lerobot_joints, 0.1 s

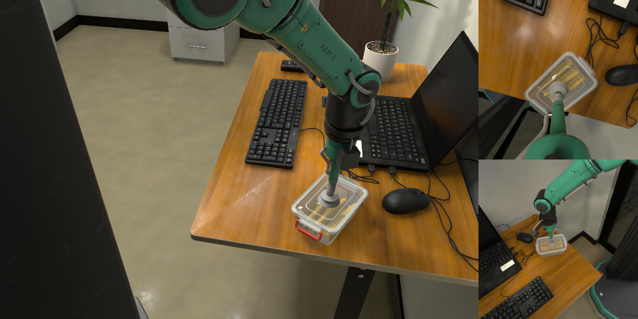R joints 95 98 2 34 0 47 106, 8 -550 52, 1 0 -100, -38 -93 0, 0. Torso joints 907. Camera -365 -88 636, 64 -42 -64, -55 -83 0
{"j1.pos": 95.4, "j2.pos": 98.0, "j3.pos": 1.9, "j4.pos": 33.9, "j5.pos": 0.3, "j6.pos": 46.6, "j7.pos": 106.5, "grip.pos": 0, "t1.pos": 907.0}

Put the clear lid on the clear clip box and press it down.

{"j1.pos": 95.2, "j2.pos": 97.2, "j3.pos": 2.3, "j4.pos": 34.6, "j5.pos": -0.2, "j6.pos": 46.3, "j7.pos": 107.0, "grip.pos": 100, "t1.pos": 906.8}
